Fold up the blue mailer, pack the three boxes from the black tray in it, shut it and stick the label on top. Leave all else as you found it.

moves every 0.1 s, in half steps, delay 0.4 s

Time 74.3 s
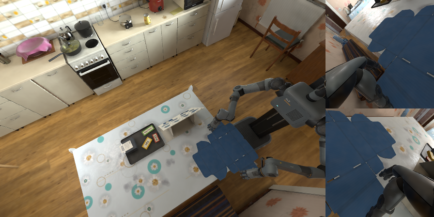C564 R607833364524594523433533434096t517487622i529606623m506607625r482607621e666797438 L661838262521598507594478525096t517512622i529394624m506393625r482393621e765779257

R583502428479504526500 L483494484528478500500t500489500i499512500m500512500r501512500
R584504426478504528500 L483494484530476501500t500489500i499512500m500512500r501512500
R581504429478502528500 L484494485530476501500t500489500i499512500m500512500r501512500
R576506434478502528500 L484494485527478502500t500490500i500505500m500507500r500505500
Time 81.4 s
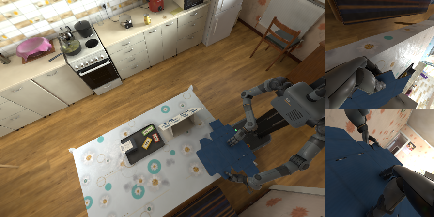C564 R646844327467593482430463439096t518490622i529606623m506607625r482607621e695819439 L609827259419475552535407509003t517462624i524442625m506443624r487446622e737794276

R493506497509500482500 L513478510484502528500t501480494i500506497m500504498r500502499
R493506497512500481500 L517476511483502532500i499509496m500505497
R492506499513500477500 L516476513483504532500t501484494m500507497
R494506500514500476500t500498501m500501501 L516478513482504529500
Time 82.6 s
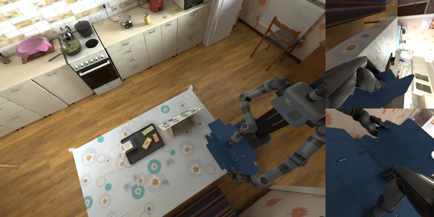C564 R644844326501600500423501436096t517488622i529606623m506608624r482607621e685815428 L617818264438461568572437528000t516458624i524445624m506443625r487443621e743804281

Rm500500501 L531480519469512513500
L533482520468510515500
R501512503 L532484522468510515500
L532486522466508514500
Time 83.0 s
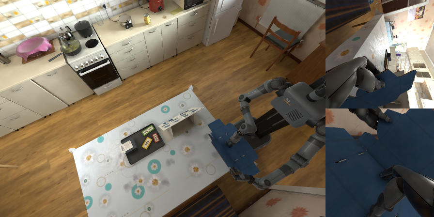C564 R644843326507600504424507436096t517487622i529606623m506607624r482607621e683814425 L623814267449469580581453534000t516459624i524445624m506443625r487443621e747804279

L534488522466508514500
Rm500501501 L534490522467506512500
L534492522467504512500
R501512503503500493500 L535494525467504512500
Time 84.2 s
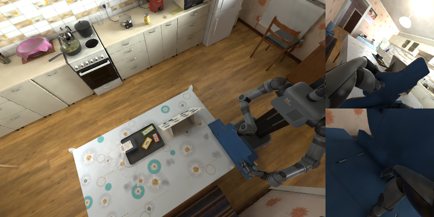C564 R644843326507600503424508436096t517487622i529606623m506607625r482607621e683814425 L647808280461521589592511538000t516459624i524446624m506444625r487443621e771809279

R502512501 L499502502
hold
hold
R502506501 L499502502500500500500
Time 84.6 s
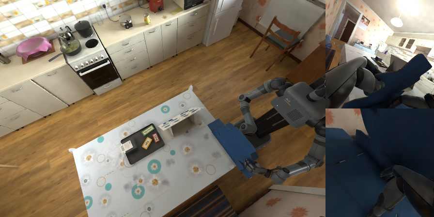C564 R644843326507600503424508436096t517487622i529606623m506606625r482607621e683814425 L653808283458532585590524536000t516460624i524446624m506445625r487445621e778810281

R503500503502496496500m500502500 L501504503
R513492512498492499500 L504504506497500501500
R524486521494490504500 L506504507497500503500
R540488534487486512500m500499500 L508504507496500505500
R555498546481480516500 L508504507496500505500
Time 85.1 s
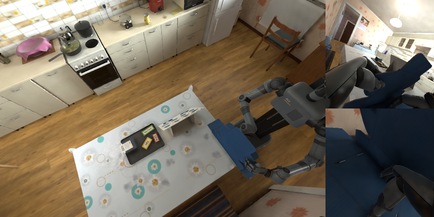C564 R645843326507600504423508436096t517487622i529606623m506607625r482607621e683814425 L653808283457532584590525536000t516460624i524445625m506444625r487445621e779811281

R563502552479478520500 L510504506496500505500
R563502552479478520500 L510504506495500507500
R562504549479478520500 L516508509494502510500
R557504545480480518500 L523514513490502513500
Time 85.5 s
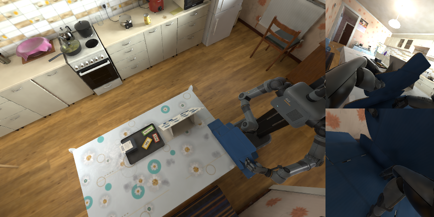C564 R650841330503600499428501430096t517487622i529606623m506608625r482607621e686816433 L654809284456533584589528535000t516459624i524445625m506445625r487445620e780811283

R546504531484486513500 L532520517485502520500
R530502521491490507500e526482543 L537528519484504524500
R513502510497494503500 L539532520482504527500
L537536519482504527500
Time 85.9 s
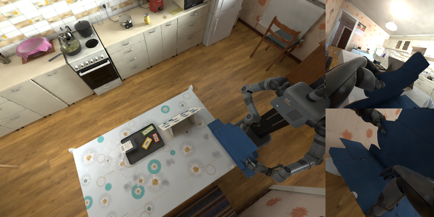C564 R662842340489598483442480421096t517487622i529606623m506607625r482607621e699815455 L657809285455533583587535534000t517459624i524445625m506445625r487446620e782813286

R498502499500500500500 L536540517481504527500
L534542516481504527500
L531544515481504525500
L526542515482502523500
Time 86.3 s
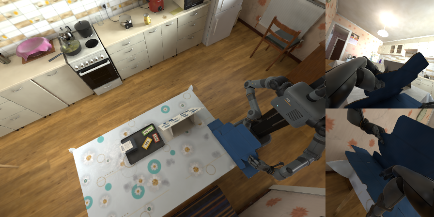C564 R670842345484595474451469419096t517487622i529606623m506607625r482607621e706812465 L664814290450534580580554527000t517459624i524445625m506445625r487445620e786817295

L519534512486502518500
L512524507492502510500
L506516502497502503500
hold
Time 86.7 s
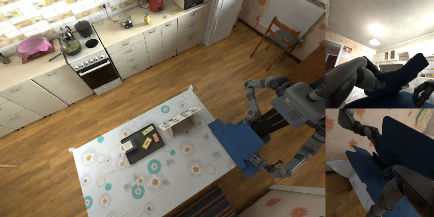C564 R670842345484595474451469419096t517487622i529606623m506607625r482607621e706812465 L672821293445534576567573516000t517460624i524445625m506444625r487445620e788821305

L500506500
Lt504484494r500504498
hold
Rm500499500
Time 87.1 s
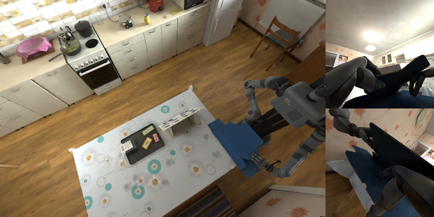C564 R669842345484595474451469419096t517487622i529606623m506607625r482607621e706812465 L674826295442533574558580511000t516459624i524445625m506444625r487443621e788822309

Rm500488501r501494501 Lr500503499
Ri500499500m500457489r503465498
Rm500442465r505439474
Rm500456456r504446453
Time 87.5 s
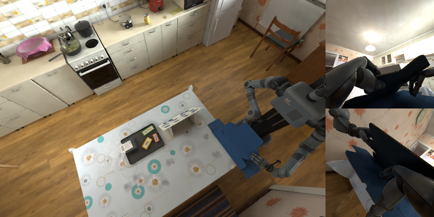C564 R669842345484595474451469419096t517487622i529606623m506607625r482607621e706812465 L674826295442533574558581510000t517460624i524445625m506444625r487444620e788822308

Rm500480466r502472451
Rr500493471
Rm500498493r500499489
Rm500499496
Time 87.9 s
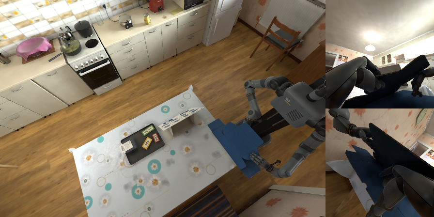C564 R669842345484595474451469419080t517487622i529605624m506564612r485569617e706812465 L674826295442533574559580510000t517460624i524445625m506444625r487444620e788822308

Rm500500497e514506497
Re544520488
Re567528478
Re576528472
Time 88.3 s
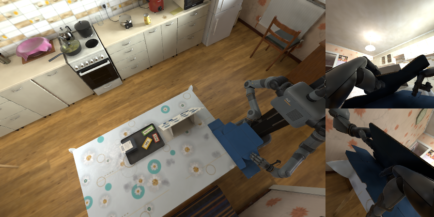C564 R669842345484595474451469419071t517487622i529605623m506544578r487540568e706812465 L674826295442533574559580510000t517460624i524445625m506444625r487444620e788822308

Re576526466
Re576522462
Re561514466
R500500500
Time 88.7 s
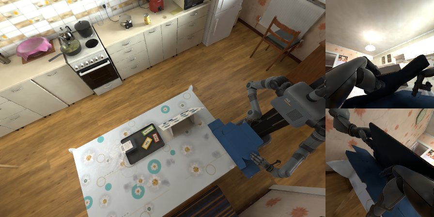C564 R669842345484595474451469419071t517487622i529605623m506544575r487540567e714816462 L675826295442533574559580510000t517460624i524445625m506444625r487444620e788822308

hold
hold
hold
hold
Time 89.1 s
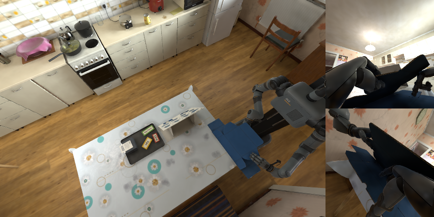C564 R670842345484595474451469419071t517487622i529605623m506544575r487540567e729820455 L675826295442533575559580510000t517460624i524445625m506444625r487444620e788822308

hold
hold
hold
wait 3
Rt500502501i499492502
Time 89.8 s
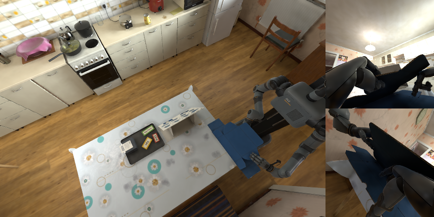C564 R670842345484595474451469419071t517487622i529605623m506544575r487540567e730820455 L675826295442533575559580510000t517460624i524445625m506444625r487444620e788822308

Rt500508502i499486502
Rt500511501i499484498
Rt499511501i499489495
Rt499510497i499490488
Rt500511492i499490487
Rt501512485i500496493
Rt501510487i500497495
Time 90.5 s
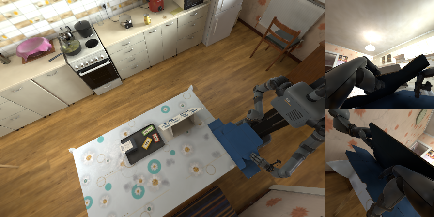C564 R670842345484595474451469419060t517492623i528594625m506544575r487540567e730820455 L675826295442533575559580510000t517460624i524445625m506444625r487444620e788822308

Rt500501501i500498499m500500499r500500499
Rt500498501i500499498m500499500
Rt500501499i500499500m500499500
Rt500507495i500496499m500500498r500500498 Lm500508496r500502500
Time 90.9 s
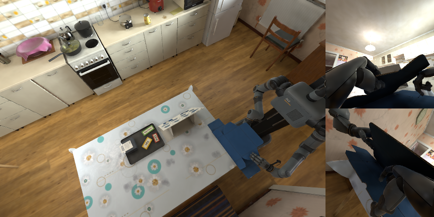C564 R669842345484595474451469419035t517510616i527578611m506544575r487540567e730820455 L675826295442533575559580510000t517460624i524445625m506444625r487444620e788822308

Rt500500497i500500499m500501500r500500501
Rt500499500i500499500r500500501
Rt500499498i500502500m500500501
hold
hold
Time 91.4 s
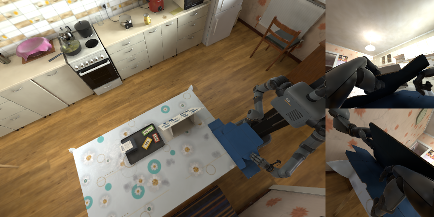C564 R670842345484595474451469419026t518516610i527575609m506544574r487540565e730820455 L675826295442533575559580510000t517460624i524445625m506444624r487444621e788822308

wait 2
L496500498502500494500
L491492496506500491500
L483480493511498483500e509492478
L477468488515496474500t502487496i500506498m500506498
L471462486518496471500t501496499i500502499m500502499r500501500
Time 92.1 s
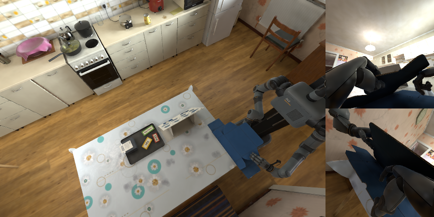C564 R670842345484595474451469419028t518515608i527577609m506544575r487540567e730820455 L674826295442533575559580511000t517460624i524445625m506444624r487444621e788822308

L466460484520494471500t500501500i500499500m500499500r500499500
L463462481521494470500t500501500i500498500m500498500r500498500
L461464478521496470500t500499500i500501500m500499500r500499500
L458468476520496471500t500499500i500499500r500499500
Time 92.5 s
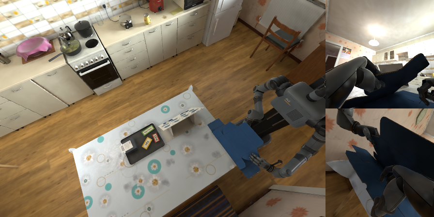C564 R669842345484595474451469419028t518515608i527577609m506544575r487540567e730820455 L672822294445534576567572517000t517460624i524445625m506444624r487444621e789820304

L457474474522496472500t500503500i500497500m500497500r500496500
L455478473524496473500t501512499i501489500m500491500r499491500
L457480474524496473500t500504499i500497500m500498500r500498500
L456484471526498474500t500505499i500496500m500496500r500496500
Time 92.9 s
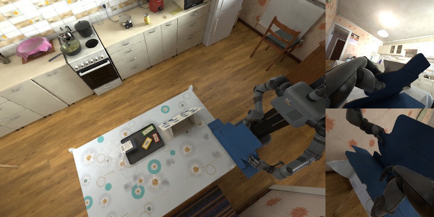C564 R669842345484595474451469419028t518515608i527577609m506544575r487540567e730820455 L663813289451534581582549529002t517462625i524444625m506443625r487443621e787817294

L457488472527498476500t500506500i501494500m500492500r499492500
L459494475530498480500t500512500i501488500m500486500r499490500
L461498478530498484500t500513500i501488500m500487500r499487500
L463502479532500485500m500493500r499493500
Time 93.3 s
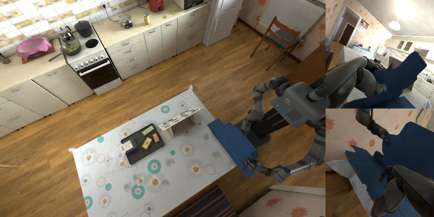C564 R669842345484595474451469419028t518515608i527577609m506544575r487540567e730820455 L653808284456528585589525537014t517468624i525437625m506438625r486438621e781812283

L464504477534500486500t500500499i500501500m500503500r500501500
L473504470529500488500t500503500i500497500m500499500r500498500
L488502461523500492500t500504500m500497500r500497500
L509500445516498493500m500496500
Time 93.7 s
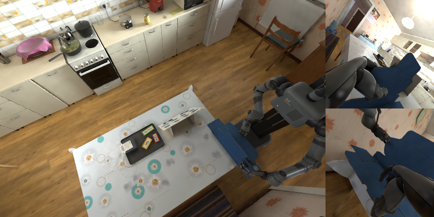C564 R669842345484595474451469419028t518515608i527577609m506544575r487540567e730820455 L645807279460514590591503540039t517480624i526425625m506424625r485425621e771808278

L528502431509498495500e502482479
L537500424505498498500
L536500428
L525500448503500499500
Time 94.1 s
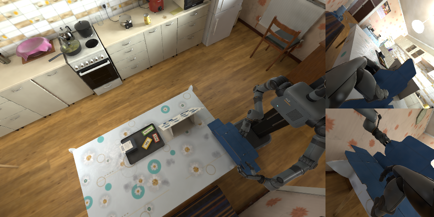C564 R669842345484595474451469419028t518515608i527577609m506544575r487540567e730820455 L640807271461499592591487539045t517484624i526422625m506422625r485422621e763807277

L515500469
R499500502 L505500487
hold
hold
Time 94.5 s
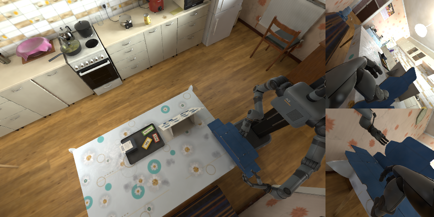C564 R670842345484595474451469419028t518515608i527577609m506544575r487540567e730820455 L647807257460497591591484539047t517485624i526421625m506422625r485422621e763803273

hold
hold
L502500501
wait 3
R503506499497496501500 L505502504496504500500t500505500i500496500m500495500r500495500
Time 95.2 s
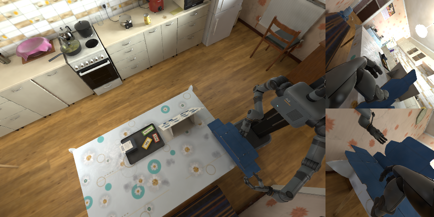C564 R669842345484595474451469419028t518515608i527577609m506544575r487540567e730820455 L648807253460496591590483539047t517485624i526421625m506422625r485422621e762802272

R504512500492492503500 L511504511490508503500t500510500i501490500m500490500r499490500
R507522499487484506500 L518510520484512507500t500515500i501485500m500485500r499485500
R510532497483476506500 L525514529477516510500t500517500i501486500m500483500r499485500
R510536497482472508500 L527516535472520510500t500517499i502484499m500482500r498483500
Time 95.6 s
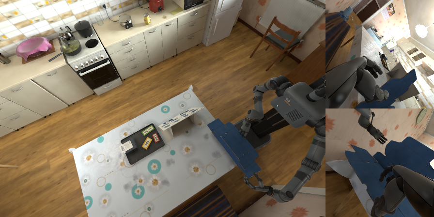C564 R669842345484595473451469418028t518515608i527577609m506544575r487540567e730820455 L649807253460496592591483539047t517485624i526421625m506422625r485421621e762802272

R510536497482474508500 L529516535472522510500t500513498i501487499m500487500r499489500
R507528499485480505500 L531518536471522512500r499493500
R504516500490486503500 L531518536469520511500r500496500
R503508499 L529516535470520510500
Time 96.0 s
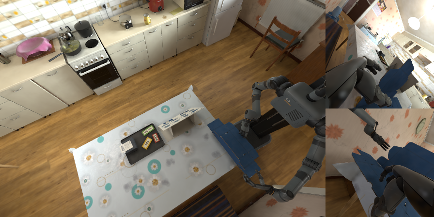C564 R671847344484592464462461416028t518515608i527577609m506544575r487540567e727817461 L653809257468505594594492533077t517500624i528407625m506406625r483406621e764802273

L531516536472522510500
L530518538472522510500
L530518538470522510500
L530516538470522510500e521496496
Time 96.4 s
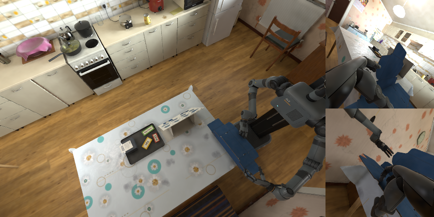C564 R672852343487587452477451416028t518515608i527577609m506544575r487540567e718813468 L660814266482527595598507516096t516513622i529395624m506394625r482393621e767803273

L526516537471522512500e519496495
L512518533471522512500
L496518531470520510500
L482516529470520510500
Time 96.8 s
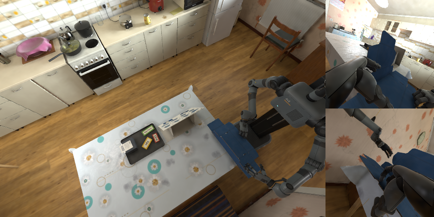C564 R673853343487587452477450416028t518515608i527577609m506544575r487540567e717813468 L667819274494546589599516498096t516513622i529395624m506393625r482393621e771804274

L476518527472522510500
Ri500500501 L474520528471522512500
L474520528471520512500
L474518528469520511500
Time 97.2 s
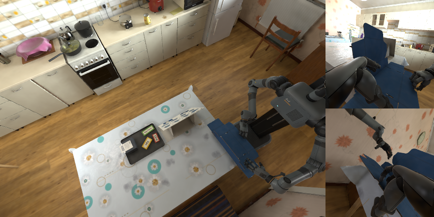C564 R673853343487587452477450416028t518515608i527577609m506544575r487540567e717813468 L669823281502564577595522479096t517513622i529395624m506393625r482393621e772803273

L472518527470520510500
L472520527472520510500
L474520528471520512500
L475520529469520511500
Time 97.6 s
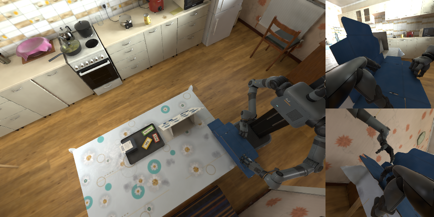C564 R673853343487587452477450416028t518515608i527577609m506544575r487540567e717813468 L664828286507580560588523459096t517513622i529395624m506393625r482393621e766802272

Ri500500499 L476520527469520511500
L474520526471520512500
L474520528472520510500
L475522531470520510500
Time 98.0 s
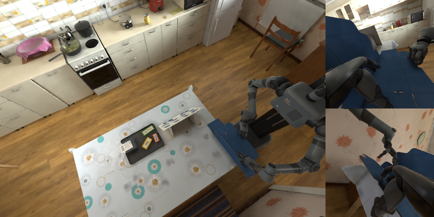C564 R672853343487587452477450416028t518515608i527577610m506544575r487540567e717813468 L658833292508591540578519441096t517513622i529395624m506393625r482393621e759801272

L475522529469520511500
L476520527471520512500
L479520526475518509500
L484522519482514508500
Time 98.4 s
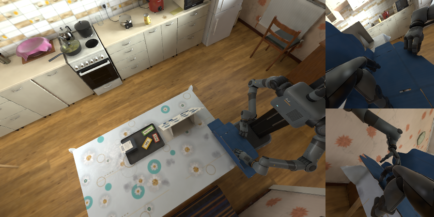C564 R672853343487587452477450416028t518515608i527577609m506544575r487540567e717813468 L652838297505598518567510426096t517513622i529395624m506393625r482393621e753801273

L491522511489508506500
Ri500499500 L496522505495504502500
L499520502
R500500500 L501520498m500499500
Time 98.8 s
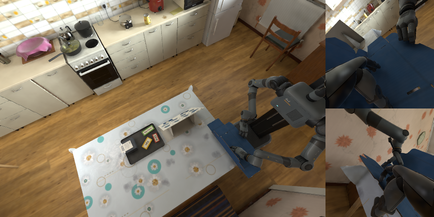C564 R672853343487587452477450416029t518515608i527577609m506544575r487540567e717813468 L647843302498600498555499417096t517513622i529395624m506393625r482393621e748800275

L501522498
Lm500498500
Lm500498501
Li500498499
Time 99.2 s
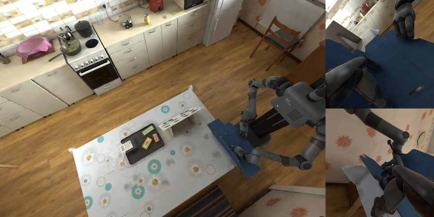C564 R673852343487587452477450416028t518515608i527577609m506544575r487540567e717813468 L646845303495600495553499415096t517513622i529395624m506394624r482393621e747801276

Lm500497501
Li500497499m500497501
hold
R496502500 Li500496498
R494502500 Li500499499m500496501
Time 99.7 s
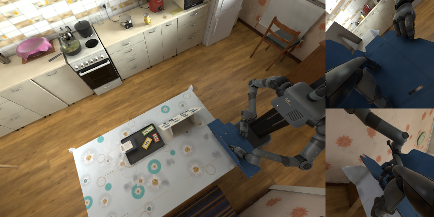C564 R673852343487587452477450416028t518515608i527576609m506544575r487540567e717813468 L646846303494600497553500415096t517513622i529396624m506394624r482393621e747801276

hold
hold
Li500497499
Lm500495501
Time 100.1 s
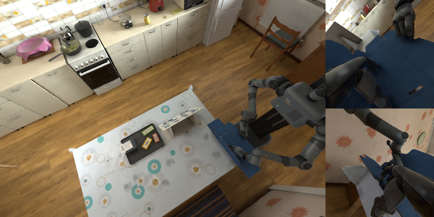C564 R673852343487587452477450416028t518515608i527576609m506544575r487540567e717813468 L646846303494600497553500415096t517513622i529394623m506394624r482393621e747801276

R494502498 Li500496499
R490500494 Li500499499
R482498491 Lm500495500
R474496485 Lm500494500
R472488484500504500500
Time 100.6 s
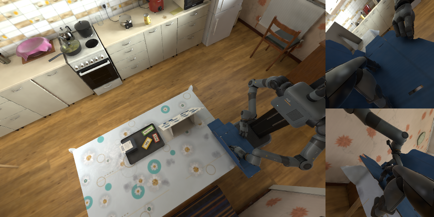C564 R672852343487587452477450416028t518515608i527576609m506544575r487540567e717813468 L646846303494600497552500415096t517513622i529395624m506394625r482393621e747801276

R477476488503508499500
R483466493505510498500
R485462494508514497500 Lm500498500
R480460492510520496500
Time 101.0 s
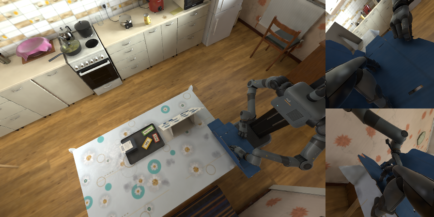C564 R669852341487587452477450416028t518515608i527576609m506544575r487540567e714813466 L646846303494600497552501415096t517513622i529394623m506394625r482393621e747801276

R475460488515524495500t499501500 Li500500501m500501501
R469462485518524492500 L505522498i500502501m500502501
R462466482522524489500t498502499 Li500501501m500503501
R454472481525524486500t498503499e468522418 Lm500505502
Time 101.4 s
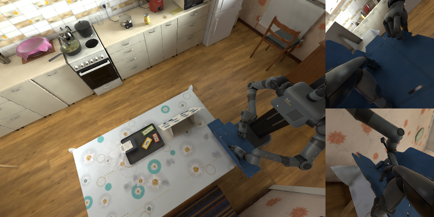C564 R666846340485589456470454417029t518515608i527576609m506544575r487540567e716816462 L646846303494600497553501415096t517513622i529394623m506388624r482393621e747801276

R448476479526524485500e454516412 Lt501500500m500506502
R447484476526520485500 Lm500507502
R443494477526516485500t498503498 Lm500508502
R442502479521510485500t498503498 Lm500509502
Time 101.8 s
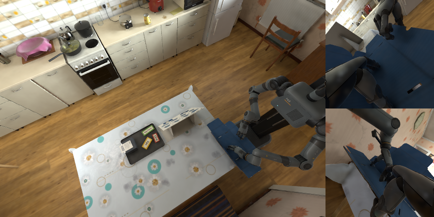C564 R661839338483593468455464418030t518514609i527576609m506544575r487540567e717822450 L646845303493600497553501415096t517513622i529393623m506388624r482393621e747801276

R442508479519504486500 Lm500510502
R448516479513502490500 Lm500511502
R454520481507500494500t497502499e460484477 Li500501500m500512502
R465520486e466486493
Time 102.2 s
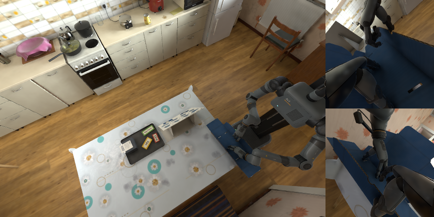C564 R650836334492599490438487423029t518515608i527576609m506544575r487540567e706824433 L646846303493600497554501416096t517513622i529393623m506388624r482393621e747801276

R477514493502500501500 Lm500513503
hold
R496504500 Lm500513503
R506496513497498501500t498501500 L506518496m500513503
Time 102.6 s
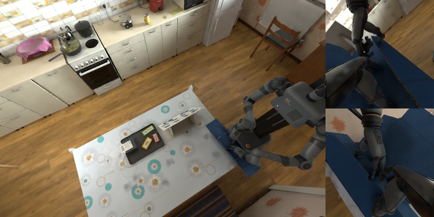C564 R640838331500600499435500424027t517517607i527576609m506544575r487540567e696820424 L646846303493600497554501416096t517513622i529394624m506389624r482393621e747801276

R520486530497498503500 Lm500514503
R531482545491498507500t499500500
R538484554484496513500t500499500 Lm500514502
R538492561481492516500 Li500499500m500515502
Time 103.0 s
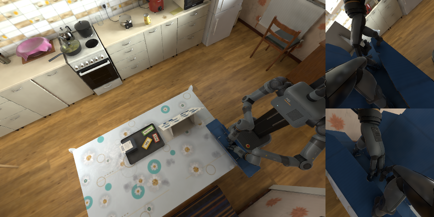C564 R638839330500600500435500424027t517517607i527576609m506544575r487540567e694820423 L646846303493600497553501415096t517513622i529395623m506390624r482393621e747801276

R534502561481488516500
R525508551482488512500t501499500 L507518494494500493500
R515508536489492506500 Lm500514503
R507506520495496502500 Lm500514503
